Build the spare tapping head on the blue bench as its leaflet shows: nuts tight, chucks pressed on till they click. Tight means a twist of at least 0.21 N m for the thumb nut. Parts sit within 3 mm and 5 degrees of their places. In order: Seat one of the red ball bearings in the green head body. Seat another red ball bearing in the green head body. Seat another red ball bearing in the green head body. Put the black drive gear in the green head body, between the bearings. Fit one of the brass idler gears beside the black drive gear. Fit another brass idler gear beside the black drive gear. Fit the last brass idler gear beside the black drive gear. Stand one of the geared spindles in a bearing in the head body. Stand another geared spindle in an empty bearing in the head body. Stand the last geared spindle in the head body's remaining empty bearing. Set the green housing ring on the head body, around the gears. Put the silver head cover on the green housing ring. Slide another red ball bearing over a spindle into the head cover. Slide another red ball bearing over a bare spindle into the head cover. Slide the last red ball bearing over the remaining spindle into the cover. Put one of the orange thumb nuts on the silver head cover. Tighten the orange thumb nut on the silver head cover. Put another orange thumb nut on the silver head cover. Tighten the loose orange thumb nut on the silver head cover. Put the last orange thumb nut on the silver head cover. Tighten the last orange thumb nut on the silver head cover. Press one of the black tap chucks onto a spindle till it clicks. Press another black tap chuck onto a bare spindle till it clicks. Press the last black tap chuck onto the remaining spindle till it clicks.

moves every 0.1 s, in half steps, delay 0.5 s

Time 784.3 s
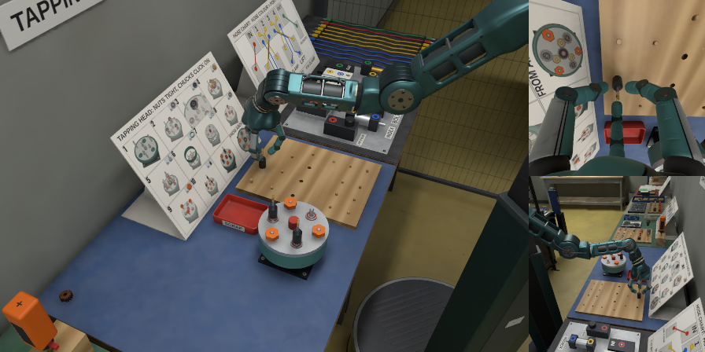C543 R497697490500600499560499420031t500476652i520512652m479512652e573635467

R502522501
R502528501
R502530501
R500524500
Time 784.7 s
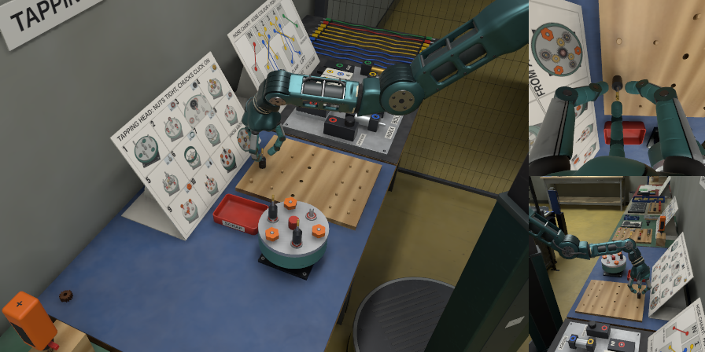C543 R497697490500600500560500420031t500476652i520512652m479512652e573635467

R500514500
R500506500
hold
hold
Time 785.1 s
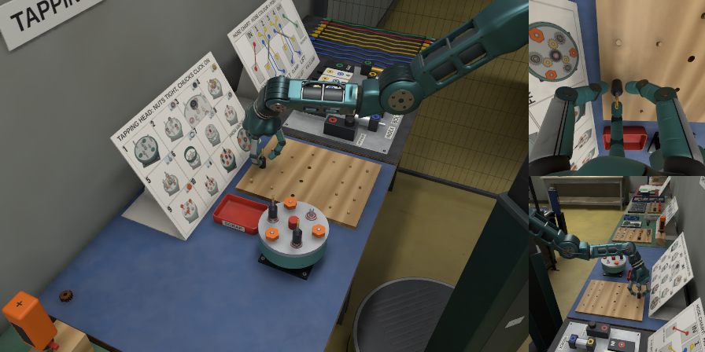C543 R498702490500600500560500420031t500476652i520512652m479512652e573635467

Rt500502500i499499500m502499500
Rt500504500i497498500m504498500
Rt500504500
Rt500504500i497498500m504498500
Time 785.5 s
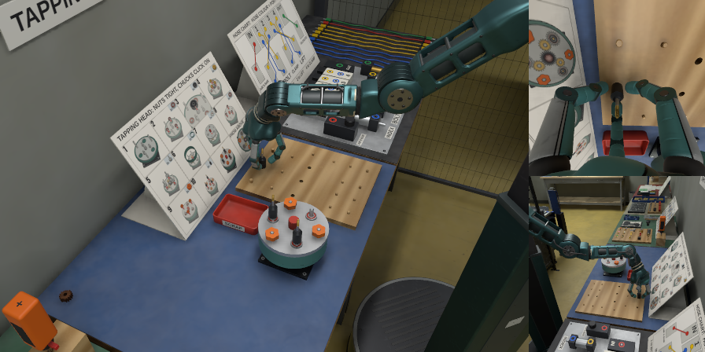C543 R498705490500600500560500420031t500476652i520512652m479512652e572634467

Rt500504500i497498500m504498500
Rt500504500i497498500m504498500
Rt500504500i497498500m504497500
Rt500499500i496498500m501500500
Rt500504498i495497498m506497497
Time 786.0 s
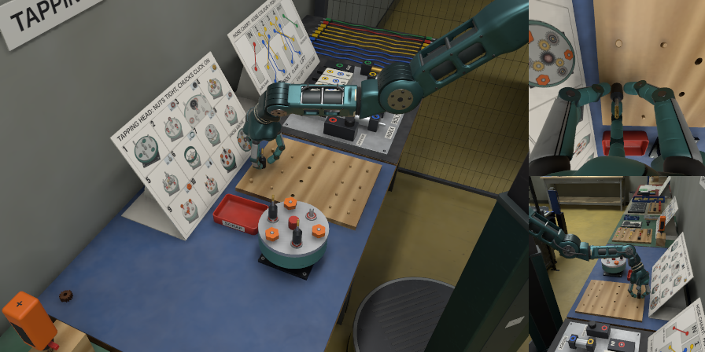C543 R498705490500600500560500420024t500480652i518510652m482510652e573634467

Rt500513493i486492491m516491490
Rt500516492i482490489m520489488
hold
hold
hold
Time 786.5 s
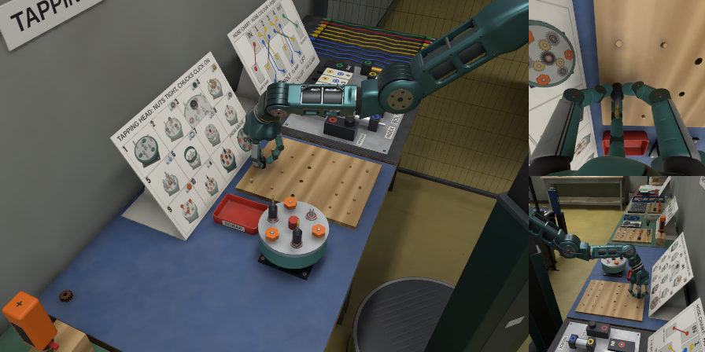C543 R498705490500600500560500420018t500483653i515509653m485508653e573634467

R501476498
R503454490
R515444467
R526442443t500516492i481489488m520488487
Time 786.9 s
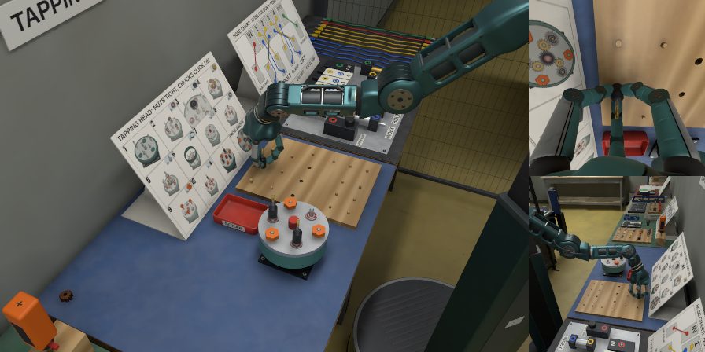C543 R498705490500600500560500420014t500485652i514508651m487508652e573635467

R534450425t500518491i479487486m522487485
R535458415t500520489i476486483m525485482
R537464411
R537466411
